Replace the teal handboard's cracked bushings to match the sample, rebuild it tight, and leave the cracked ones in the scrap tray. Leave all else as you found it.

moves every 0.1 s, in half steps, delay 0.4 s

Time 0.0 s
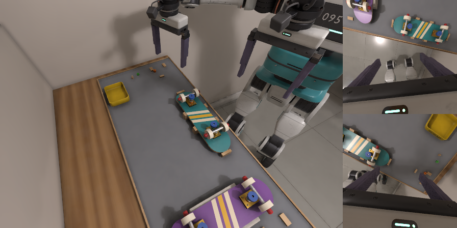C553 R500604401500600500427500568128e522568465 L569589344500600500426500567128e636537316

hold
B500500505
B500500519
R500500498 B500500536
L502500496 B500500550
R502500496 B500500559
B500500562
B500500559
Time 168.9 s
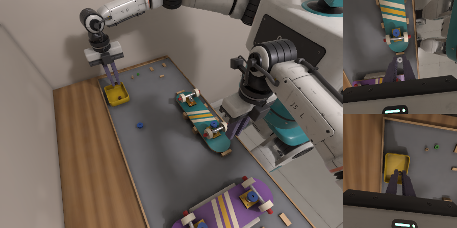C553 R437630392501600500590499544013e502556429 L548615317500600500590500544017e572556247

hold
hold
hold
R498500498
hold
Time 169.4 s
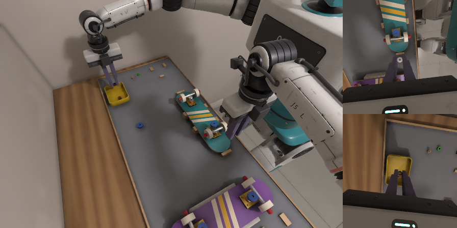C553 R437630392500600500590500544013e502556429 L548615317500600500590500544017e572556247

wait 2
R500508500
R500518500
R500532498
R500544498
R500546498
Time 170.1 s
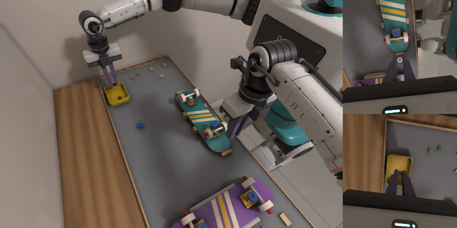C553 R436630392500600500590500544013e502556429 L548615317500600500590500544017e572556247

R500544500
R500530500
R500518500
R500508500
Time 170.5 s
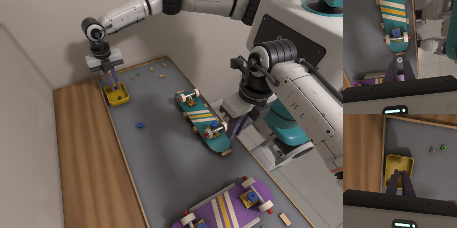C553 R436638392500600500590500544013e501560428 L548615317500600500590500544017e572556247

hold
hold
R500500500500500500515
R500500500500500500508
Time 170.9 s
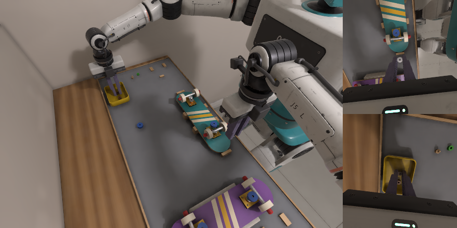C553 R437644392500600500590500544013e501563428 L548615317500600500590500544017e572556247

hold
hold
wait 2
R500498500
R500490500
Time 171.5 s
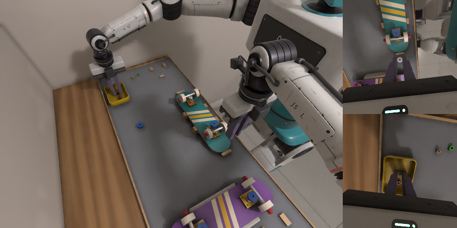C553 R436644392500600500590500544021e501563428 L548615317500600500590500544017e572556247

R500480500
R500466500
R500454502500502500505
R505460510500506500500
R514474525500512498500
